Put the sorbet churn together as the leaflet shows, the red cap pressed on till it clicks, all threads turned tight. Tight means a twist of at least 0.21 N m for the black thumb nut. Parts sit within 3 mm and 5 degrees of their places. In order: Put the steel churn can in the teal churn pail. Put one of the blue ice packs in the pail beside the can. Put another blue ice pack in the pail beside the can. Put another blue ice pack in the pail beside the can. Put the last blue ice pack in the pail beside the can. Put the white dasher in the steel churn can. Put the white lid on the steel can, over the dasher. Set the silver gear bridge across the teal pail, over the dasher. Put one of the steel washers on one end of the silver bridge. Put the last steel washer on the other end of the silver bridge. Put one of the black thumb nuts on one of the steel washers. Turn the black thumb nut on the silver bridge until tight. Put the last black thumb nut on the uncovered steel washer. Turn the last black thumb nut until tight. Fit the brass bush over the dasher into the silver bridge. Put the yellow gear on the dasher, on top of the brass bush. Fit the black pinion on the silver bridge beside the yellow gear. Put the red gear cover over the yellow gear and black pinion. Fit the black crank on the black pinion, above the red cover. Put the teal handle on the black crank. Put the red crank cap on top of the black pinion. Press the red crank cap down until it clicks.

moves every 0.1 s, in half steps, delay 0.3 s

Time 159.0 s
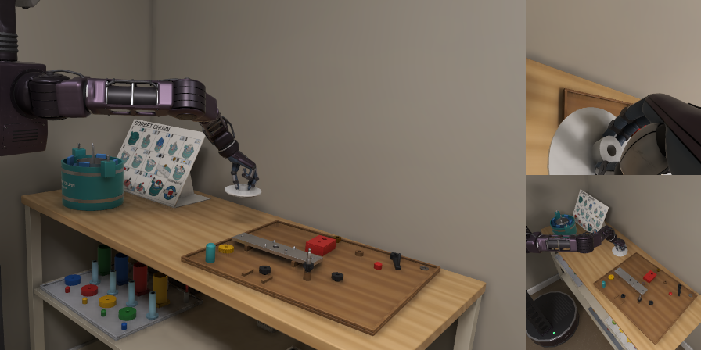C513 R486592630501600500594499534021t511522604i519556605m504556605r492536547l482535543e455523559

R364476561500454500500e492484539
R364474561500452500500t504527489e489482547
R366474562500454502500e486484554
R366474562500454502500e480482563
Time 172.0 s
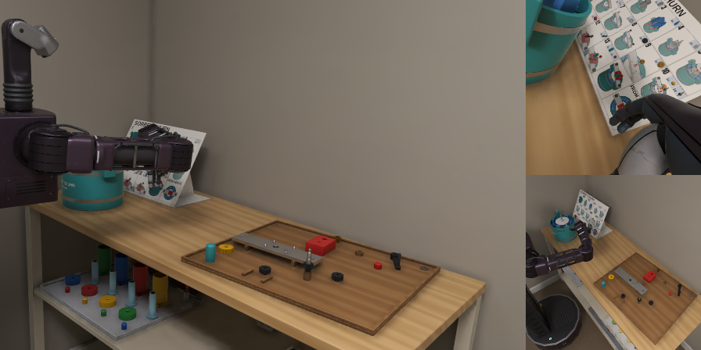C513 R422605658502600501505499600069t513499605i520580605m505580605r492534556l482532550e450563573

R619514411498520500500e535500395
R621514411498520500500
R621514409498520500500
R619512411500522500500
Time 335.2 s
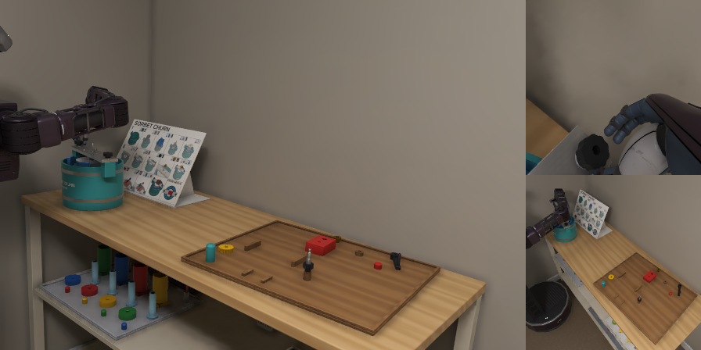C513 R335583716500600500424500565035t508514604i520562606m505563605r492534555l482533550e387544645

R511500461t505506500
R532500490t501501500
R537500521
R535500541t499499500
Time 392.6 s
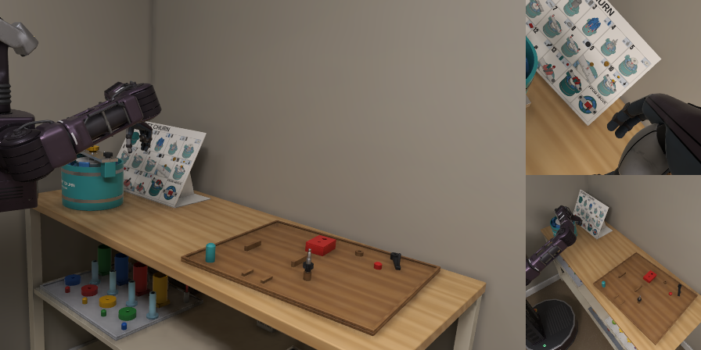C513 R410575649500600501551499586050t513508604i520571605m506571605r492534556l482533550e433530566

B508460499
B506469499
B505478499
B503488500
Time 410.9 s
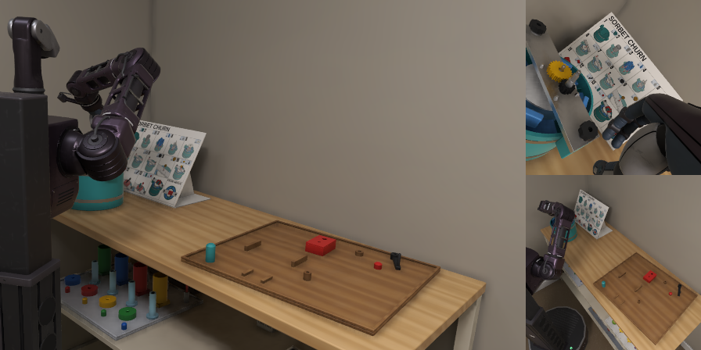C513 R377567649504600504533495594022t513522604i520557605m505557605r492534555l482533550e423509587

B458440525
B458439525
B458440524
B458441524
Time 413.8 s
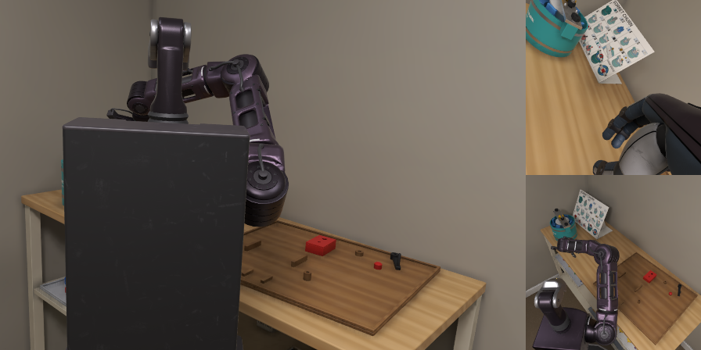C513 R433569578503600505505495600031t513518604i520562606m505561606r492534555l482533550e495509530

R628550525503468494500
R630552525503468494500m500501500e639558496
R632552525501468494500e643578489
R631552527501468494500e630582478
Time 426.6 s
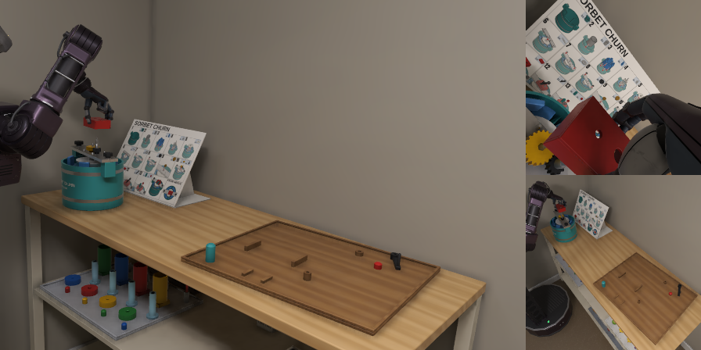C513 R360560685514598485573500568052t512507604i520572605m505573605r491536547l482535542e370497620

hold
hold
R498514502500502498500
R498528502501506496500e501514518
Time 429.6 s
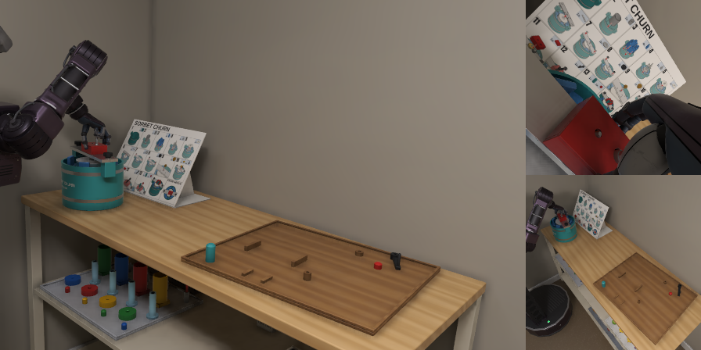C513 R360581686514598484575501567052t513507604i520572605m505572605r491536547l482535542e373506629

hold
hold
hold
R498502500
hold
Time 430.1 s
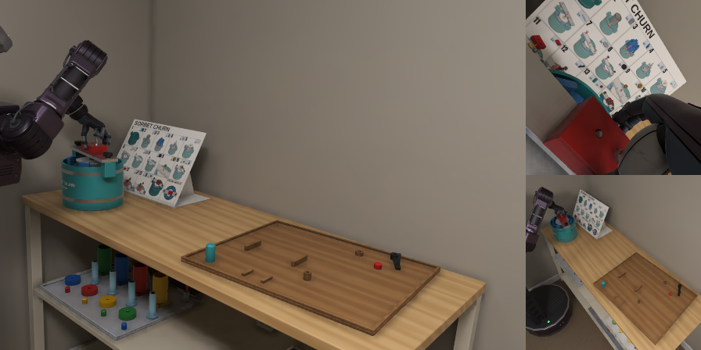C513 R360581686513598484575501567052t513507604i520572605m505573605r491536547l482535542e373506629

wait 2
Rt500513499i499494500m500494500
Rt499500500i500499500m500499500
Rt500498500i500502500m500502500
Rt500496500i500504500m500504500
Rt500492500i500508500m500508500r500500501l500500501
Rm500506500r500500503l500498504
Rt500496500i500502500m500502500r500499504l500499503
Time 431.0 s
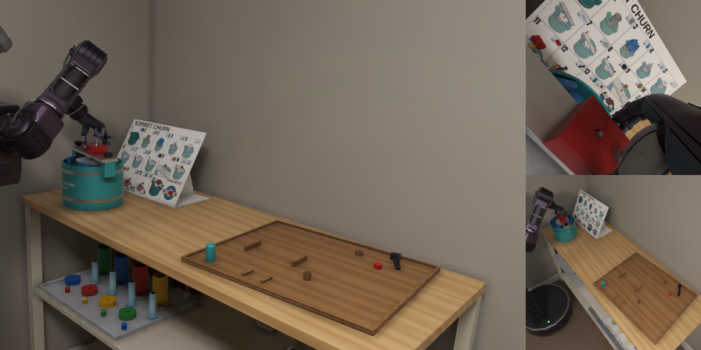C513 R360581686513598484575501567057t513505604i520575605m505575605r491536547l482535542e373506629

Rt499500500r501498507l501498505
R498488500t500502500l500500503
R498464502r501499505e495482485
R498442502t500501500r500500505l500500501e488472477
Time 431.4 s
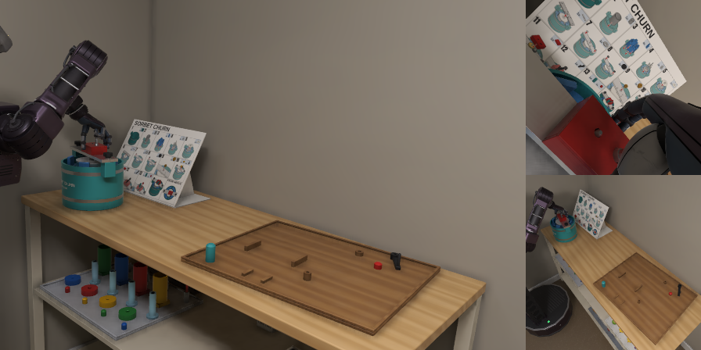C513 R360581685513598484575501567069t513498604i520580606m506580605r491535550l481534546e373506629

R498434500r500500502l501499502e485468473
R498448498e486474479
R498472498r500500499
hold
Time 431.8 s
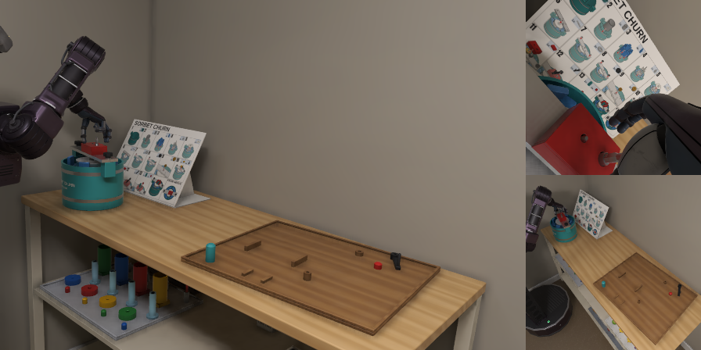C513 R360572686513598484575501567066t513500604i520579606m505579606r492534557l482533549e372502625

hold
hold
B499499501
B498495502
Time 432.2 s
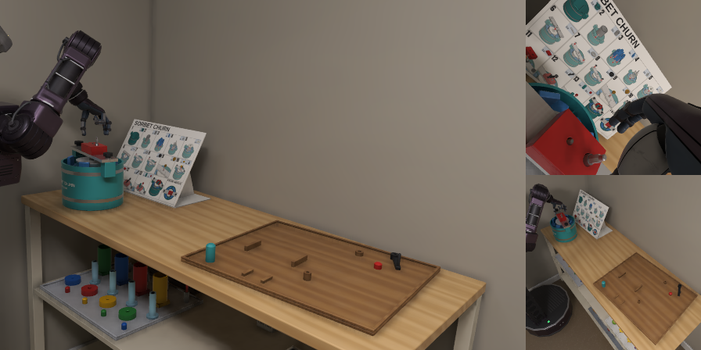C513 R360569686513598484575501567066t513500604i520579606m505579606r492534556l482533550e371500623

B495490505
B492484508
B489479510
B487473513
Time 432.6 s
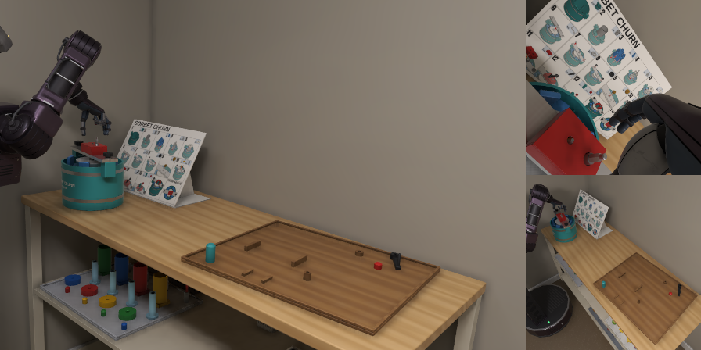C513 R360569685514598484574501567066t513500604i520579606m505579606r492534556l482533550e372500622

B484468515
B482464518
B480460520
B478455522
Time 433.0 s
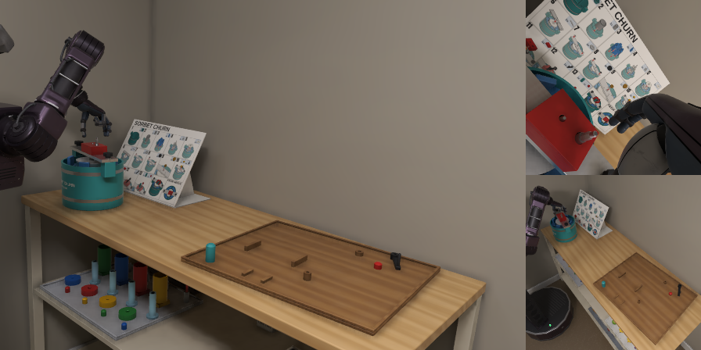C513 R363569676514598484572501570066t513500604i520579606m505579606r492534556l482533550e377500614

B475450524
B474447526
B473444527
B471440529
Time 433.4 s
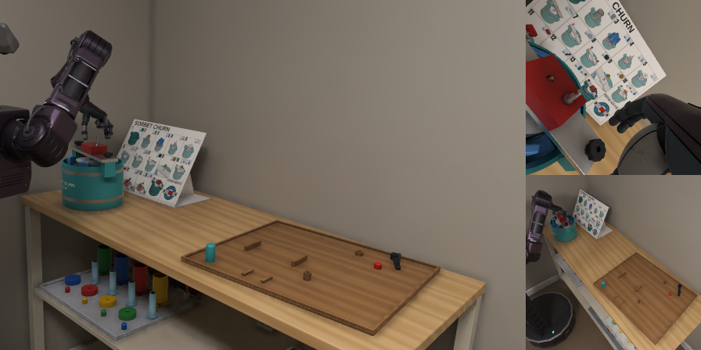C513 R369569663515598485567501574066t513500604i520579606m505579606r492534556l482533550e387500602

B470438530
B469435532
B469434532
B468433533
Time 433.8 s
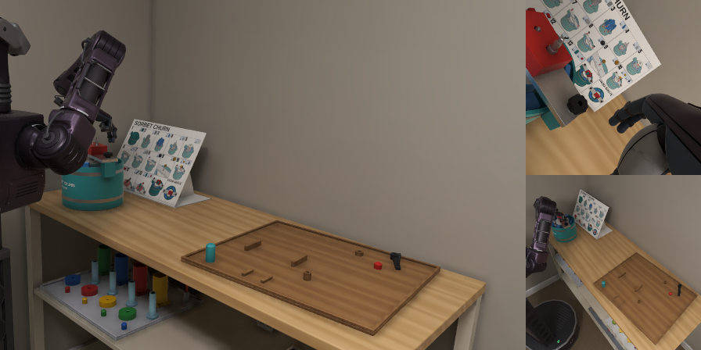C513 R378569645516598487560501580066t513500604i520579606m505579606r492534556l482533550e401500586

B467432533
B467431533
B468433532
B468433533
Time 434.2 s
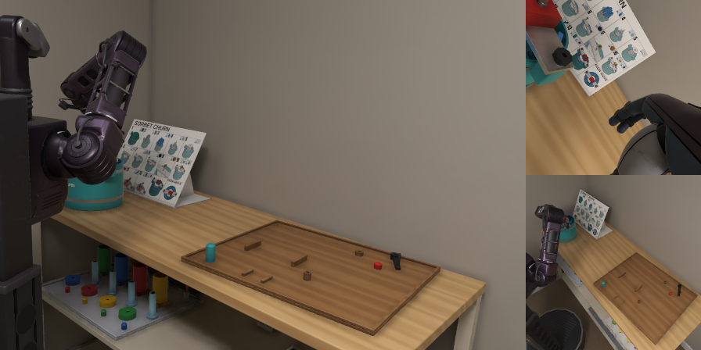C513 R390569626518598488552501585066t513500604i520579606m505579606r492534556l482533550e419500569

B468433533
B469435531
B470438530
B471440530
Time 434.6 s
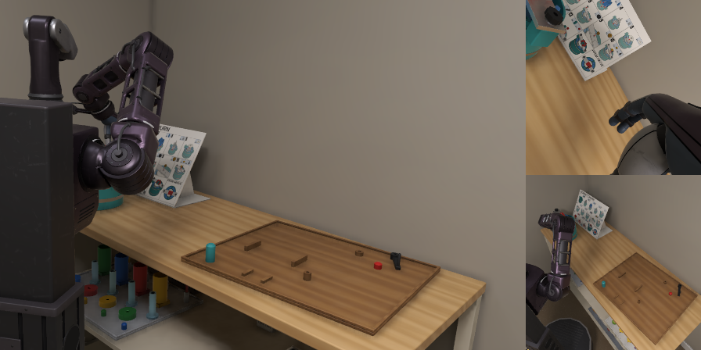C513 R404569608519598490544501590066t513500604i520579606m505579606r492534556l482533550e438500555

B472442528
B474447526
B476450524
B477454523
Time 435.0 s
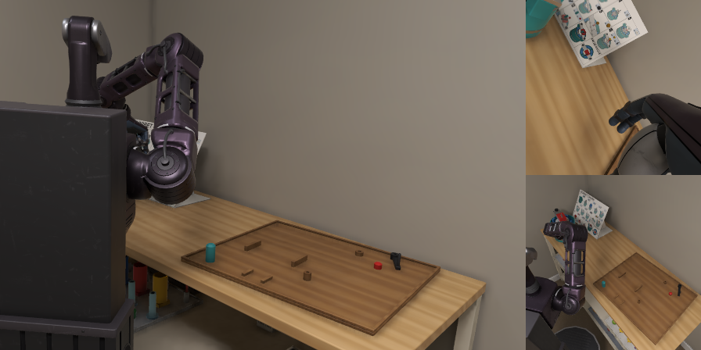C513 R419569593519598492536501593066t513500604i520579606m505579606r492534556l482533550e457500543

B479458521
B482462518
B484467516
B486472513
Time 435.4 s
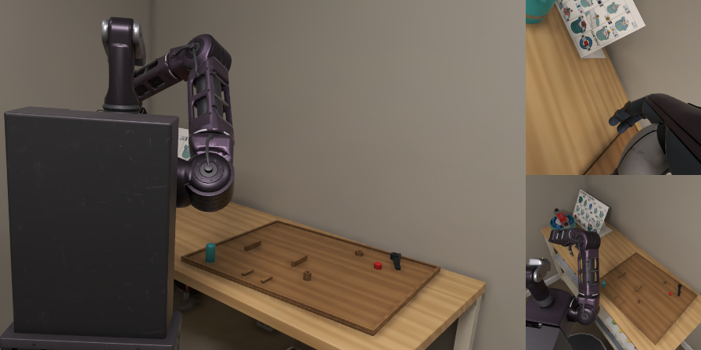C513 R431569583520598493529501596066t513500604i520579606m505579606r492534556l482533550e472500535

B488478511
R496500499500500498500 B491483509
B494488506
B497494503
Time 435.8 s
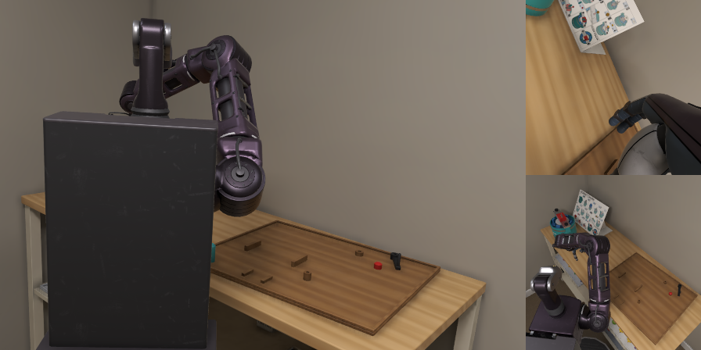C513 R438569577520598494525501597066t513500604i520579606m505579606r492534556l482533550e481500531

hold
hold
R520508514502504502500t500506500i500495500m500494500
R549514530503510507500t500512500i500489500m500488500
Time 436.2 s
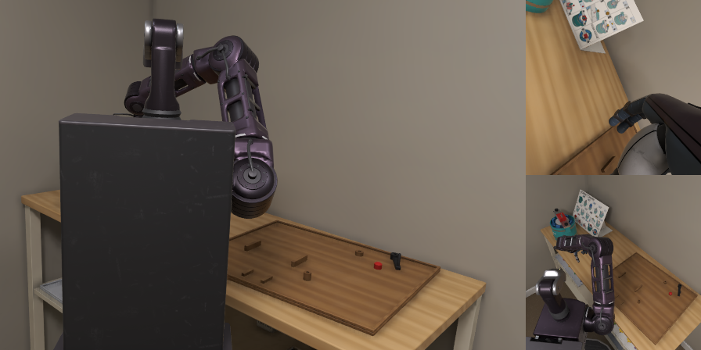C513 R440569575521598494524500597066t513500604i520579606m505579606r492534556l482533550e484500530

R580524550506516509500t500512500i500489500m500488500
R600532562508520512500t500511500i500489500m500489500
R613538567508522514500t500503500i500499500m500498500e592532532
R619538568508524514500t500510499i499496500m500495499r500500498l500501499
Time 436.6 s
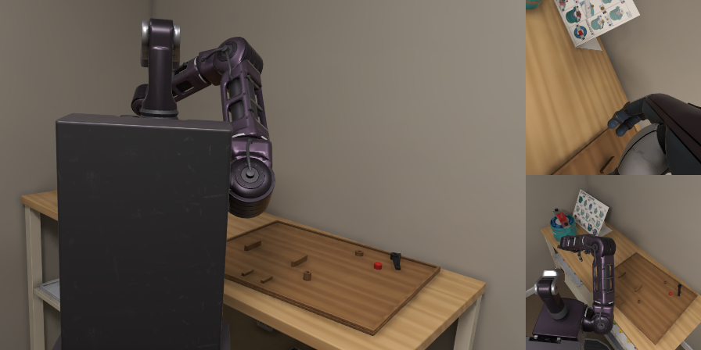C513 R448572581517598495530499595048t513509605i520570606m505569606r492534556l482533550e490501532

R624540565506524511500t500500499m500498500r500500499l500501500
R627538561506524511500t500508499i499492499m500493499r500500499l500500499e592546518
R628538557504524509500t500498500i500498499m500499500r500500501l500500501e597554513
R631538552505524507500i501500500m500501500e598566509
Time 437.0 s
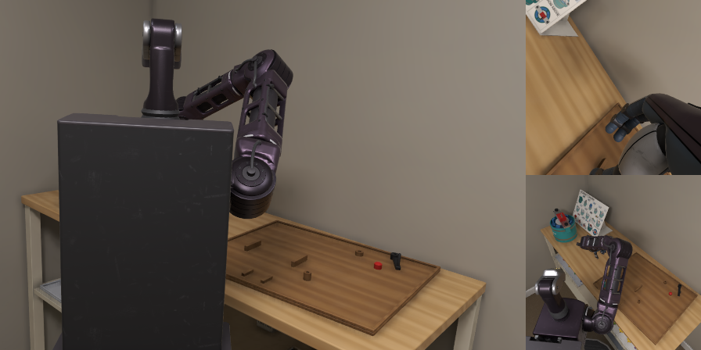C513 R471579595508600497544499590034t513517604i520565606m505563605r492534555l482533549e508508538

R632538544503524505500l500500501e589562501
R633536538503522505500e587564494
R635534530504522503500e578558488
R637534520502522500500e575560482
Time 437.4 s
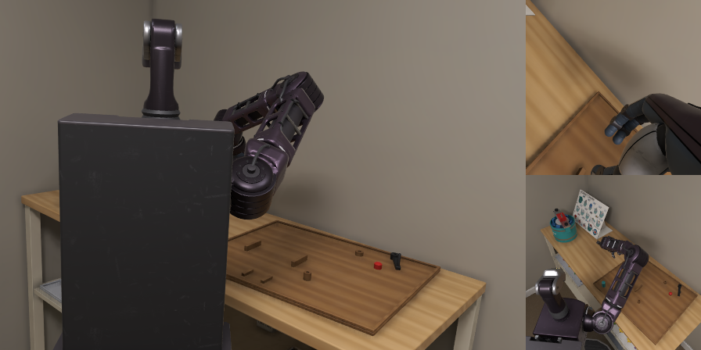C513 R496587605501600499558500581034t513516604i520563605m505563605r492534556l482533550e526519540

R639534510502522500500e567554478
R638534504500522500500e564558474
R639534496500522498500
R639534488500522498500
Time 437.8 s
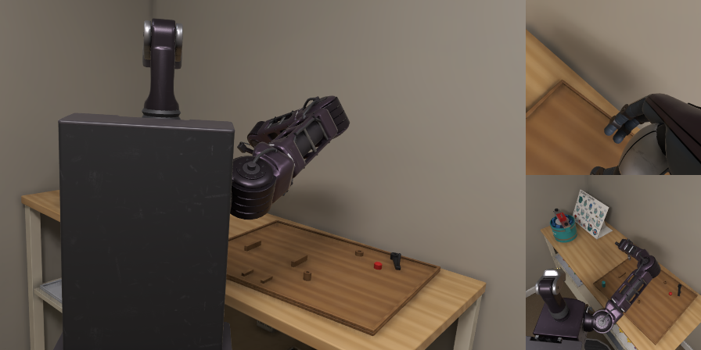C513 R523594610499600500570501572035t513516604i520563605m505563605r492534556l482533550e541531537

R638532480502522498500e552546463
R638532471502520498500e553552459
R637532463500520498500e547546458
R636532459500520500500e538538462
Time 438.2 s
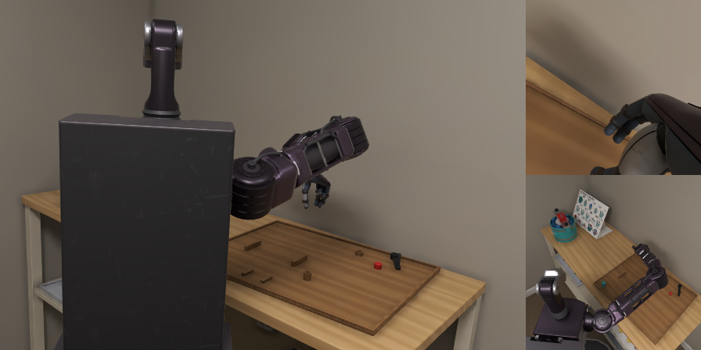C513 R551601609499600500579501561035t513516604i520563605m505563605r492534556l482533550e551540531

R633530456500520500500e533542464
R631532452500520498500e527536464
R629530452500520498500
R619530456502518498500
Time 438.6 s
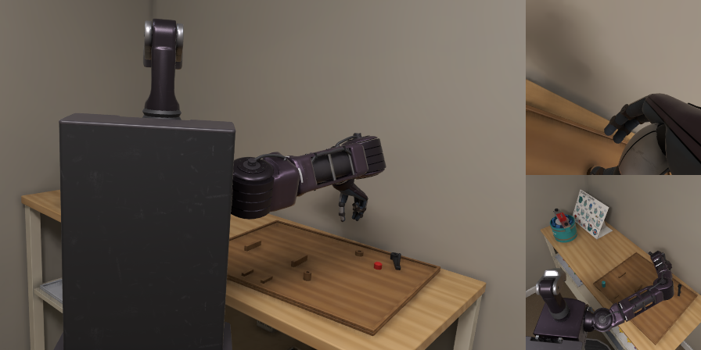C513 R578608602499600500587501550035t513516604i520563605m505563605r492534556l482533550e560549523

R591528471502514498500
R560528487500508498500
R527518499500504498500
hold
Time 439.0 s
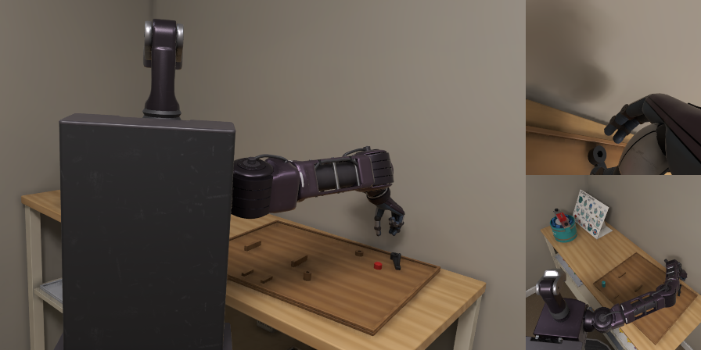C513 R601614594499600500592500539035t513516604i520563605m505563605r492534556l482533550e562554520

R498498500
hold
hold
hold
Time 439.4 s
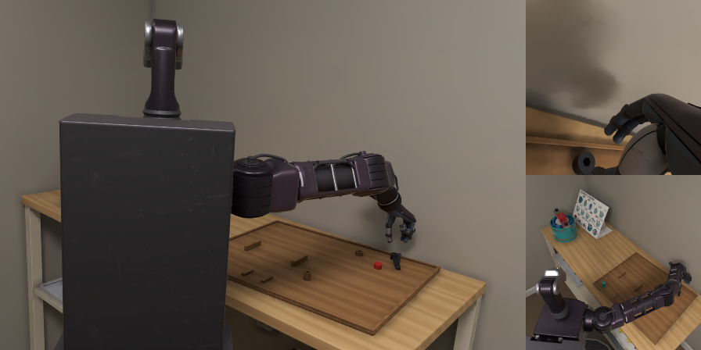C513 R605617594500600500593500537035t513516604i520563605m505563605r492534556l482533550e561556522

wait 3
R494520499
R494544501
R494558499
R496556499
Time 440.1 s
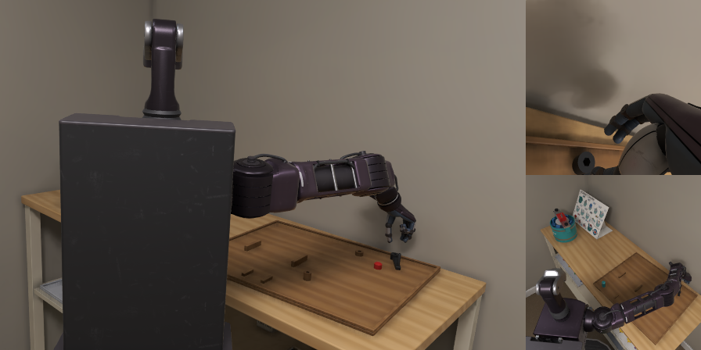C513 R605618594500600500593500537035t513516604i520563605m505563605r492534556l482533550e561556522

R498534498
R498512498
hold
Ri499500500
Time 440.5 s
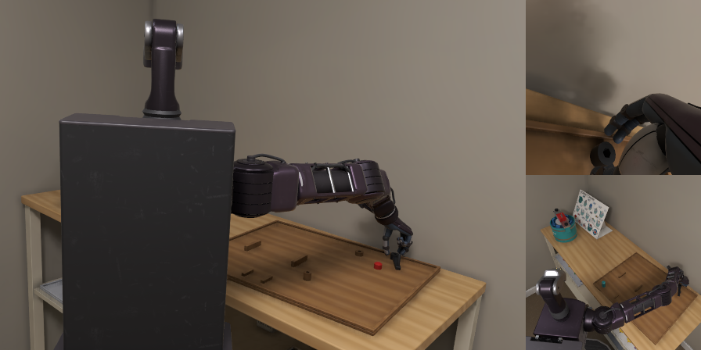C513 R605628594500600500593500537035t513516604i520563605m505563605r492534556l482533550e558561525

R498502498
Rt500504500i499495500m500495500
Ri500495500
Rm500495500
Rt500503501i500494500m500495500
Rt500503501i499494500m500495500
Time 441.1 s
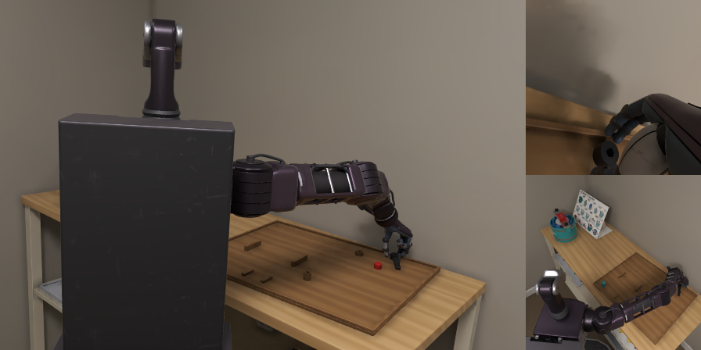C513 R605628594500600501593499537032t513517604i520563605m505561605r492534556l482533550e558562525

Rt500503500i499493500m500495500
R496502497498498502500t500505500i499492499m500495500
Rt500501500i500491499m500499500
Ri500491499
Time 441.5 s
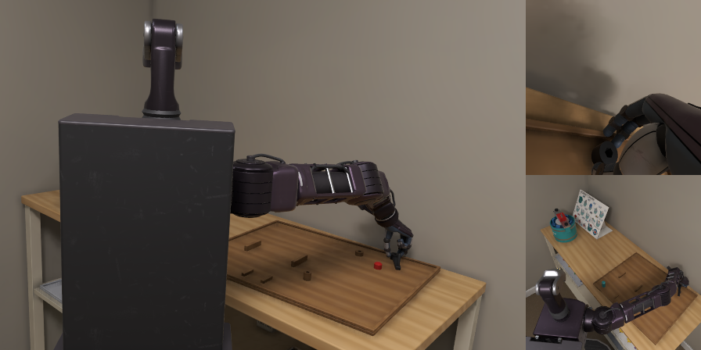C513 R605628594501600501593499537025t513521605i520561606m505555605r492534556l482533550e558561525

Rm500500499
Ri500495500
Rt500508498i499498499m500496499
Rt501517496i499495498m499493498r500500498l500500498
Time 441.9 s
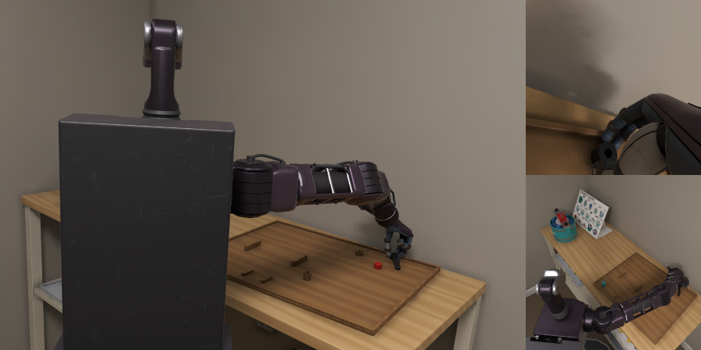C513 R605628594500600500593500538020t513521605i520552605m506554606r492534556l482533550e558562525

Rt502524492i498492496m499489496
R496484499t502524491i498490496m499489495r500500497l501500498
R496462499t502523492i498489496m500487495l501500498
R498454498t502522492r500500498
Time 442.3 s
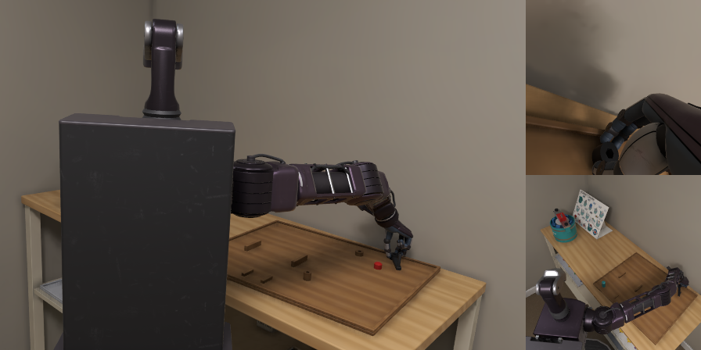C513 R605628594500600500593500538017t513523605i520551605m505554605r492534555l482533549e558562525

R499470496r499500498l500500498
Rr499500498l500500498
hold
Rm499487494r500500498l500500498
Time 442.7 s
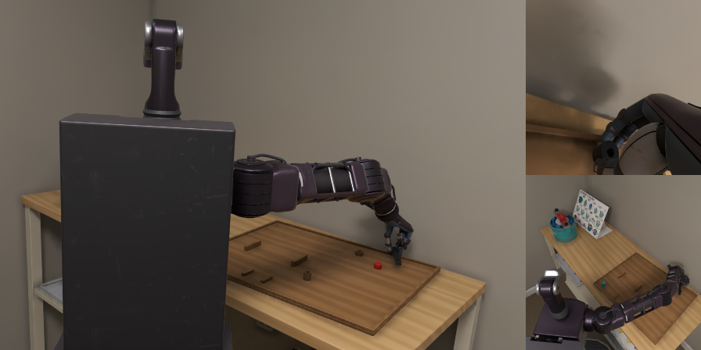C513 R605622594500600500593500538016t513524605i520551605m505554606r492534552l483533547e560559523

R496494499
R487474502e502482498
R470456508r500501498l500501499
R429464521
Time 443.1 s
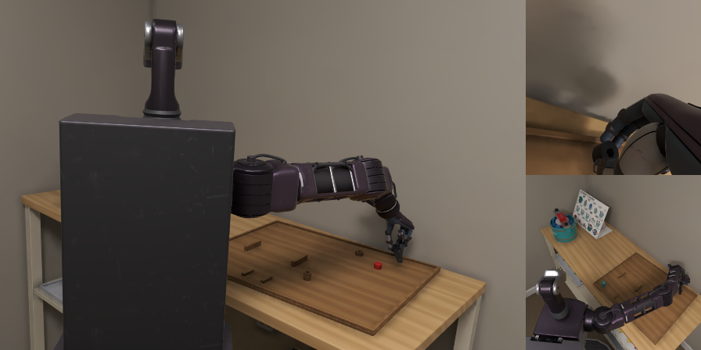C513 R605622594500600500593500538016t513524605i521551605m505553606r492534550l482533545e560559523

R392486534496500497500
R365504543
R358512548496500497500r500501499l500501499e458492551
R356514548496500497500e446492561
